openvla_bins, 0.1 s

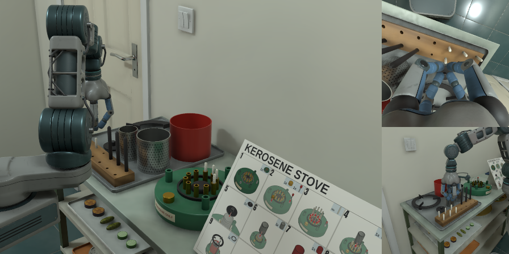R -317 -10 1593, -2 92 40, -17 -39 90, 15, tips 0 -17 157, 17 0 158, 0 17 157, -18 0 158. Camera 752, 2 -92 -40

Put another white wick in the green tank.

128 136 131 128 128 128 24 128 128 128 128 128 128 128 128 128 128 128 128
